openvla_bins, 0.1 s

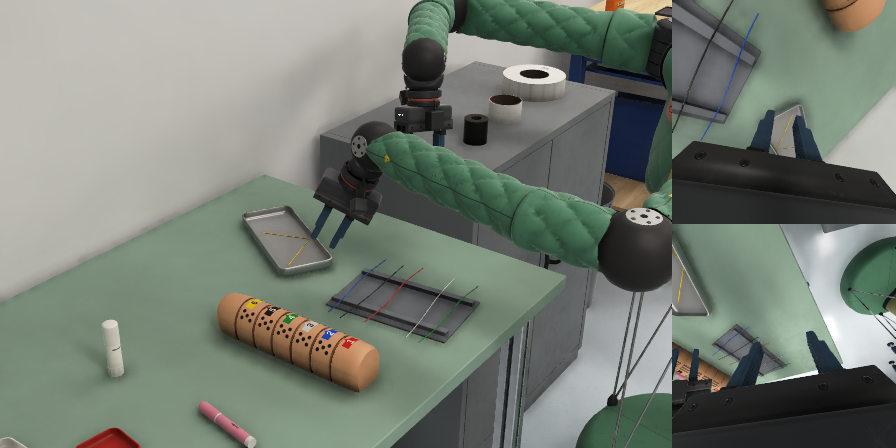R 173 -113 1878, 1 98 20, 84 -12 54, 61. L -19 23 1743, -42 75 50, -89 -46 -6, 27. Camera 923, -1 -89 -46

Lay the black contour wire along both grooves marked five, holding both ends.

124 141 120 124 150 135 121 132 138 118 128 144 127 55
